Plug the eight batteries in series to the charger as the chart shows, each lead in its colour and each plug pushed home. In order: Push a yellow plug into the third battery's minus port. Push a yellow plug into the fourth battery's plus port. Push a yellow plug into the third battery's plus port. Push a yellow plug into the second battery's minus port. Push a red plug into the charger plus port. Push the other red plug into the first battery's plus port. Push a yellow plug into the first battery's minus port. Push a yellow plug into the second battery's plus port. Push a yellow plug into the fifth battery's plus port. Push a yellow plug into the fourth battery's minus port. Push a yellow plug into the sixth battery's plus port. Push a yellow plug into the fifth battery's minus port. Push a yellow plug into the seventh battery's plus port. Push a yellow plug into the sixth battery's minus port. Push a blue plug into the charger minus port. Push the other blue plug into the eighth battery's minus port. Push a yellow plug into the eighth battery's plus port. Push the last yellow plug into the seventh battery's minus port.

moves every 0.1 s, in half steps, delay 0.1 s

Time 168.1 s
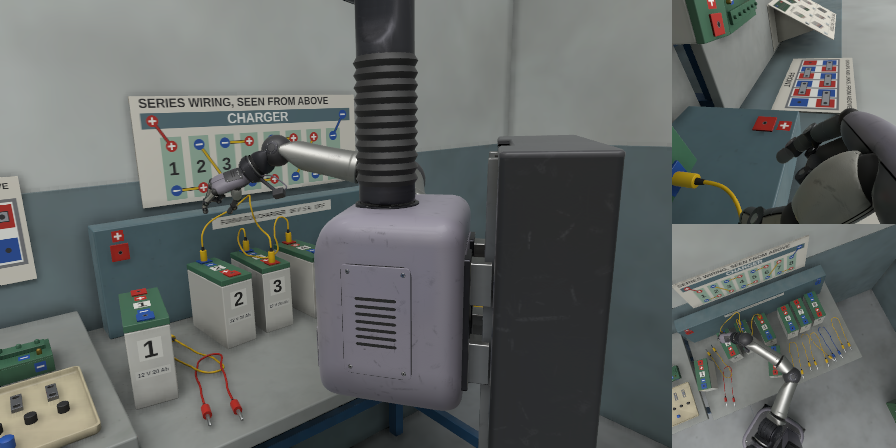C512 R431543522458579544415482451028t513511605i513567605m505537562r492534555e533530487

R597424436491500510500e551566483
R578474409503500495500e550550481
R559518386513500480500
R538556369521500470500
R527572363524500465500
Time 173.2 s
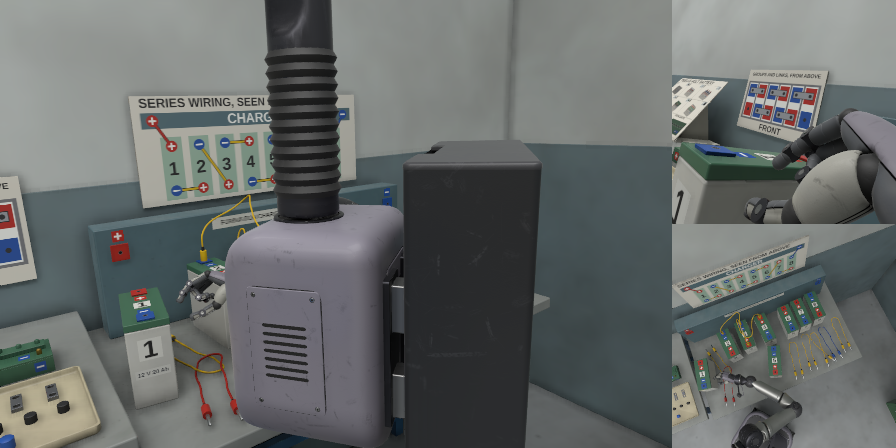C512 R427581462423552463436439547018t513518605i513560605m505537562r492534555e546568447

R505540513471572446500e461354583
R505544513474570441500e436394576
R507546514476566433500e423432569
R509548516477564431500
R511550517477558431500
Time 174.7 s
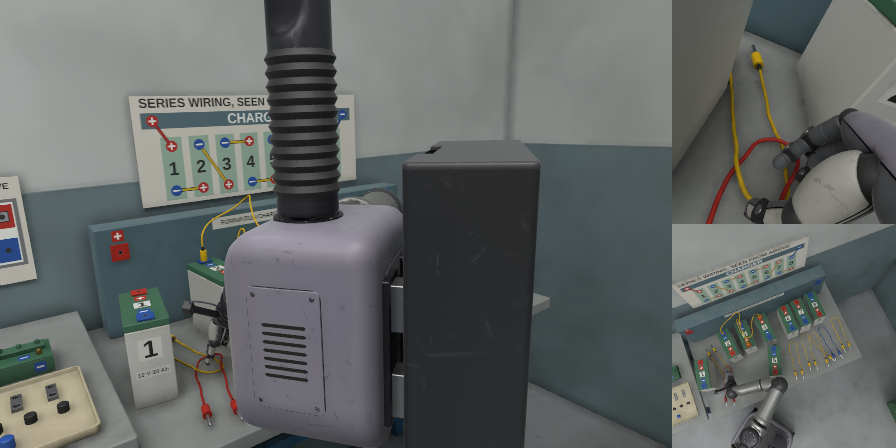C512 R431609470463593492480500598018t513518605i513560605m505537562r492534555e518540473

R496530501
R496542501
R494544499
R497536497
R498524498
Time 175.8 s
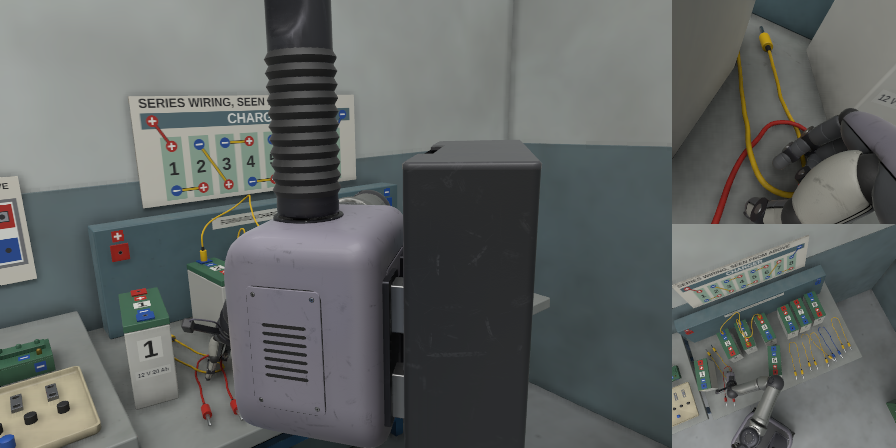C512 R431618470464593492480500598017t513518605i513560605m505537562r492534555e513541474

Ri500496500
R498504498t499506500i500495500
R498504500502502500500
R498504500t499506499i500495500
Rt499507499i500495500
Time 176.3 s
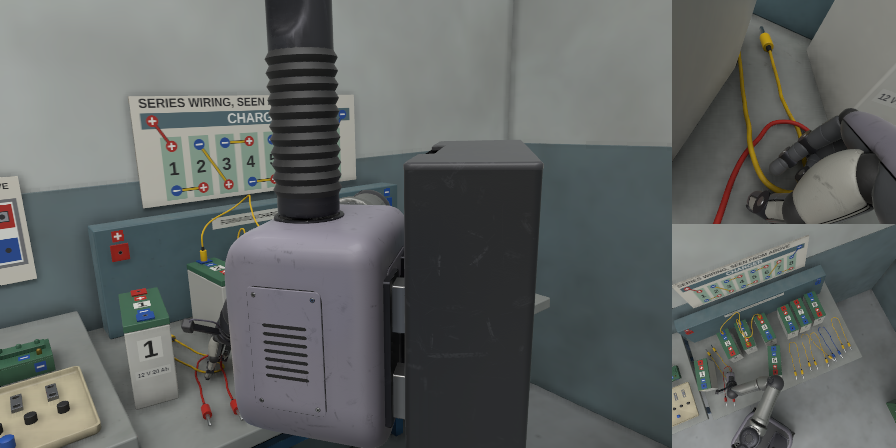C512 R431618470463593492480500598009t514523605i513553605m505537562r492534555e513541474

Rt499507499i500495500
Ri501495500
Rt499505500i501495500
Rt499504500i501494500
R500502498t499504500
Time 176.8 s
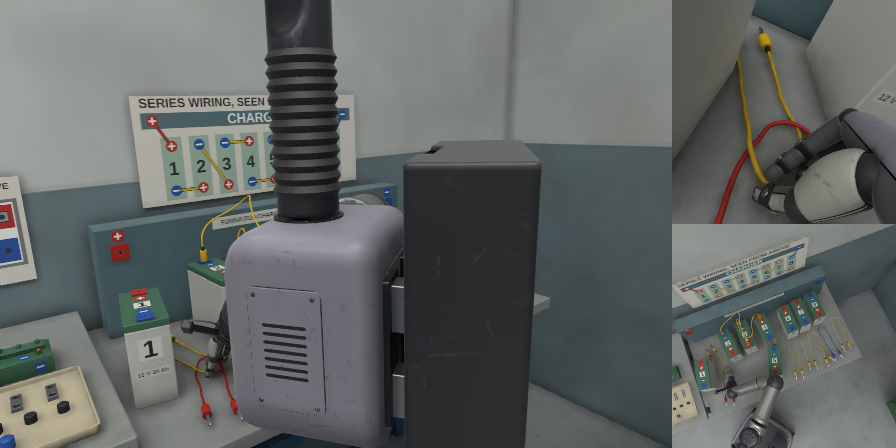C512 R431618470463593493481500598000t514530605i514546606m505537562r492534555e512541474

R502492500499498504500t499505500i501494499
R503478503500494508500t499506500i501493498
R507458504499486520500t499507499
R509440504499478531500i500497499
R513430507498470543500t500511496i501491497m500500499r500500499
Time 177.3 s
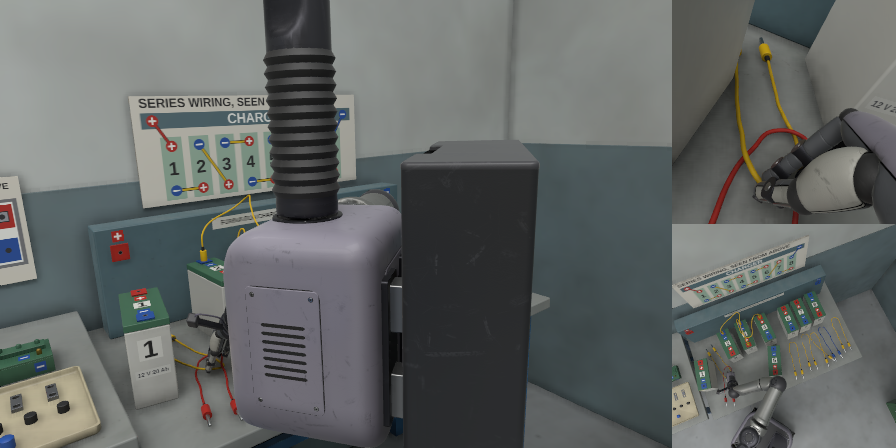C512 R431614470458590491476499597000t513532606i514543605m505537562r492534555e517541473

R514426509497462551500t501517494i502486494m500500497r500500497
R516426512498456553500t501520492i503482492
R518426510500452553500t501520492m500500497
R518428510503448550500m500500497r500500498
R517430508504444546500r500500498
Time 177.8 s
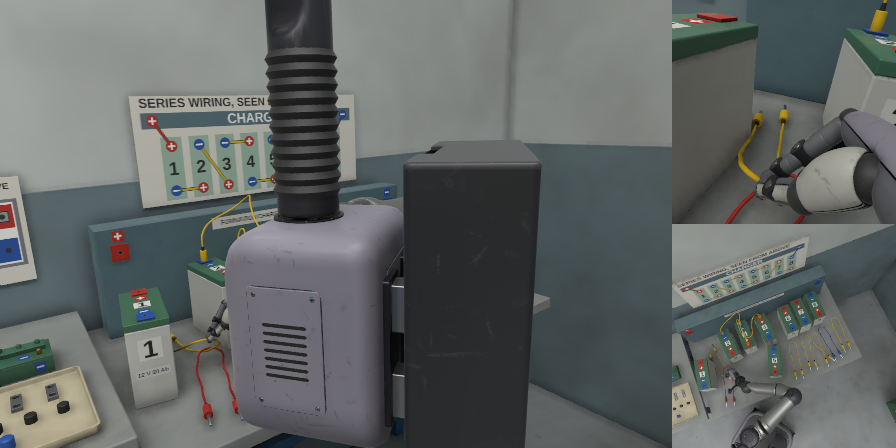C512 R433599472434571475453487587000t514533605i515541605m505537559r492534553e539540463

R517432508507442541500m500500497r500500498
R515430507510438535500r500500498
R515430507513436532500m500500498r500500498
R515428507516436530500m500500498r500500498
R515424507519436527500m500500498r500501498
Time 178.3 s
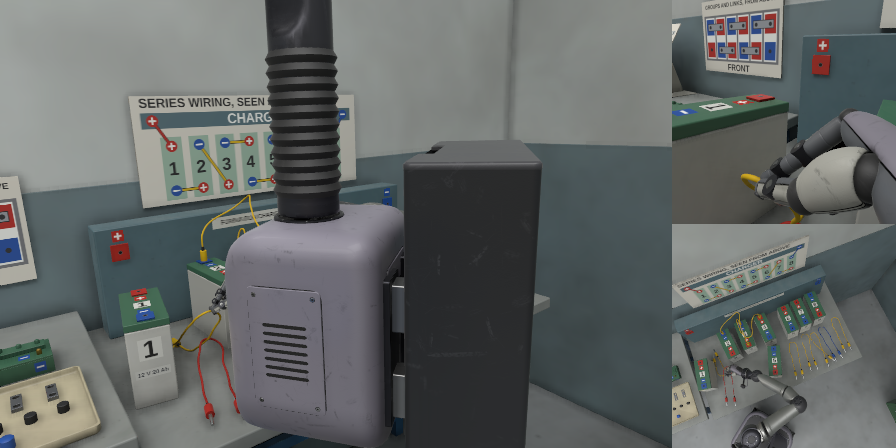C512 R436585474433556451428467561000t514534605i515541605m505537555r492534549e548547455

R515418505522434521500e470510526
R514412503528434511500m500501499
R514406501533436501500m500501499r500501499
R517404498539440492500
R517402496540446485500r500501499
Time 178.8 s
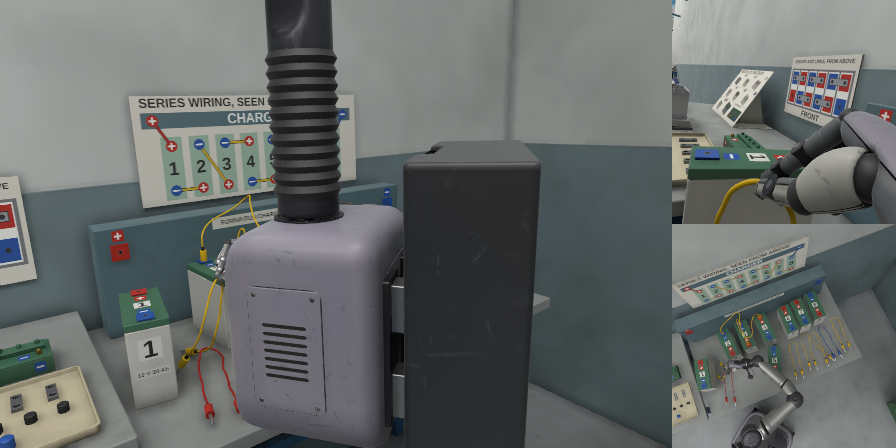C512 R440568475453561435414452517000t514534605i515541605m505538553r492535547e542548460

R520402492542452477500
R521402488544458471500
R524402485542466467500
R526404483541474464500
R529406482538480461500
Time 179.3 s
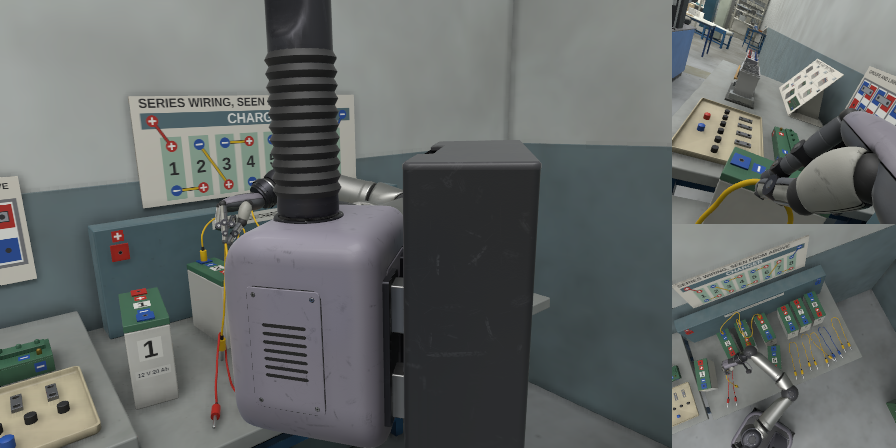C512 R445549473485583447408469477000t513534605i515541605m505538553r492536547e534541466

R529410480536486461500
R527424481530492466500
R522440484525496473500
R514462491516498483500
hold
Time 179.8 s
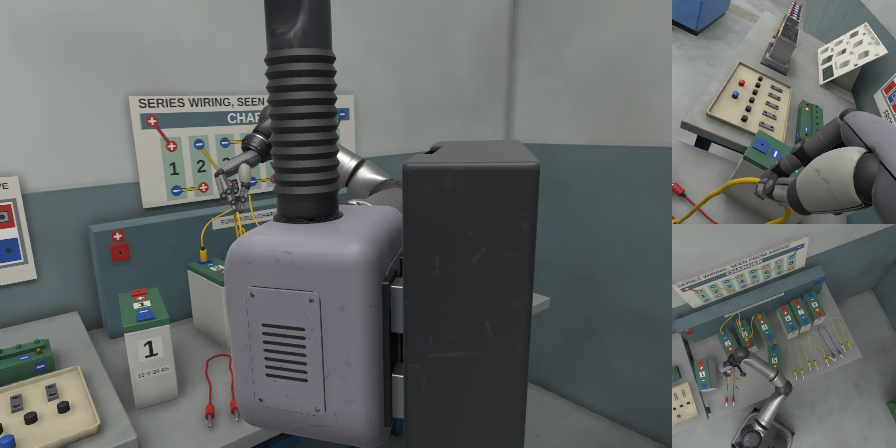C512 R452534471509594466406497466000t513534605i515542605m505538553r492536547e525536471

hold
hold
R499498496
hold
hold
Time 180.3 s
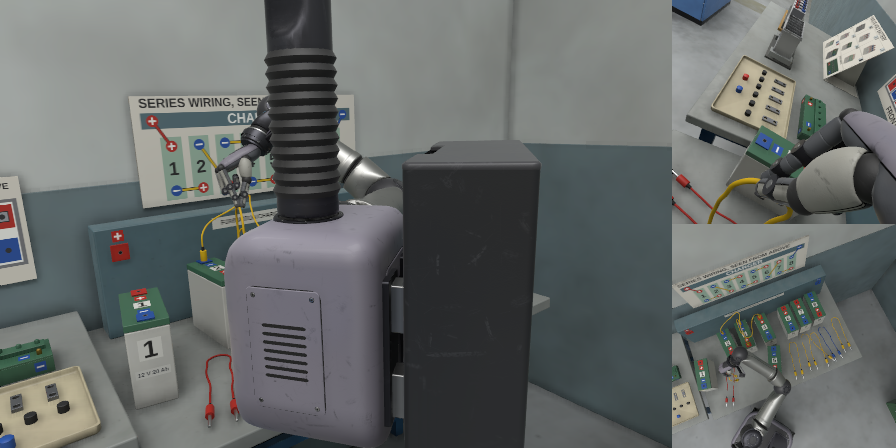C512 R452533471512594468406500466000t513534605i515542605m505538553r492536547e523536472

R498498498
hold
hold
hold
hold
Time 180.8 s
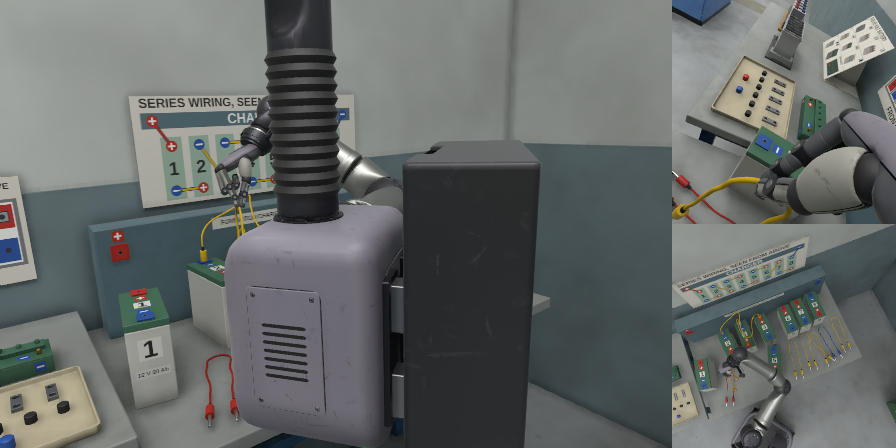C512 R452532471511594468406500466000t513534605i515542605m505538553r492536547e523536472

hold
hold
hold
hold
hold
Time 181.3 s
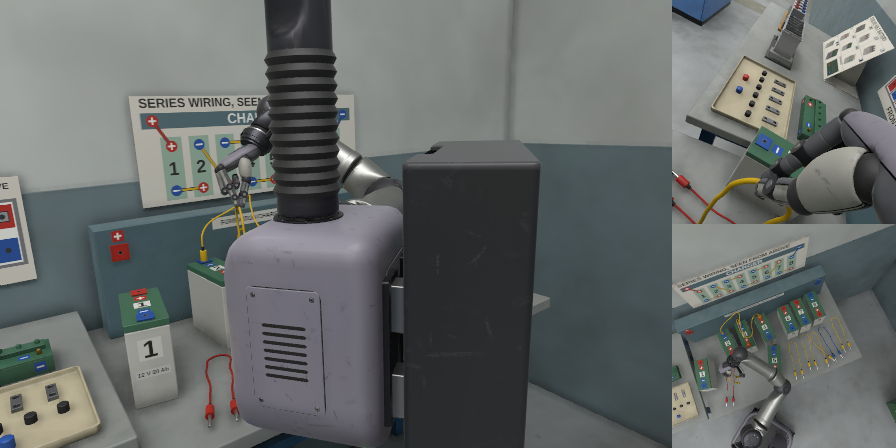C512 R452532471511594468406500466000t513534605i515542605m505538553r492536547e523535472

hold
hold
hold
hold
hold
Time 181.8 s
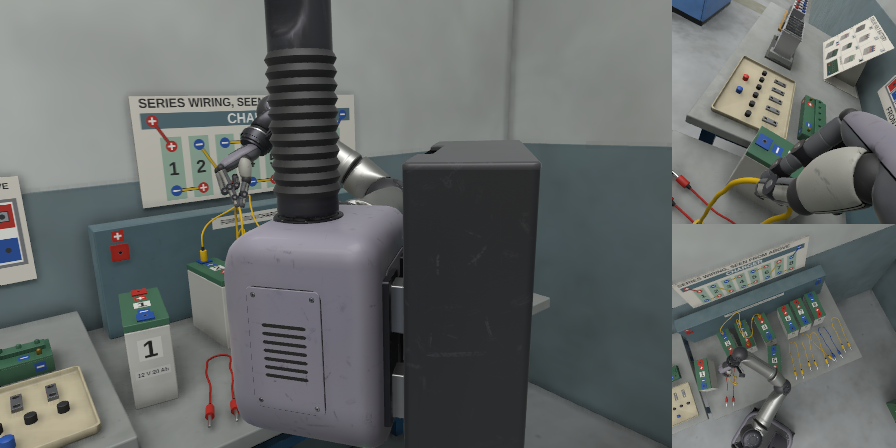C512 R452533471511594468406500466000t513534605i515542605m505538553r492536547e523536472

hold
hold
hold
hold
hold
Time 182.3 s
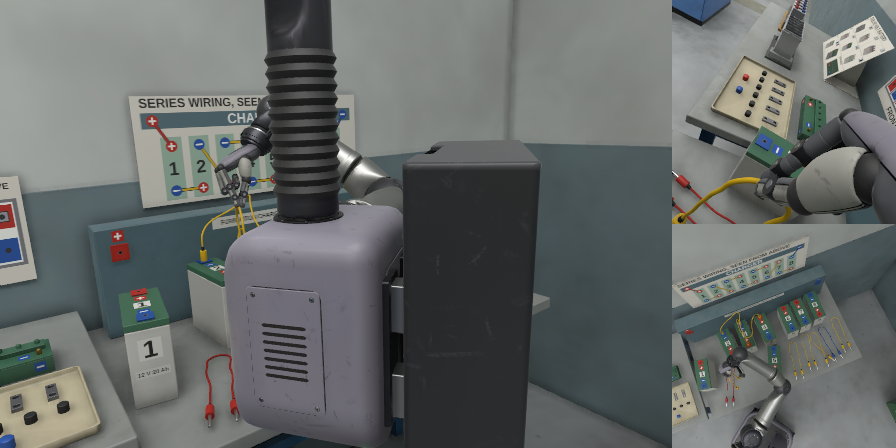C512 R452533471511594468406500466000t513534605i515542605m505538553r492536547e523536472

hold
hold
hold
hold
hold
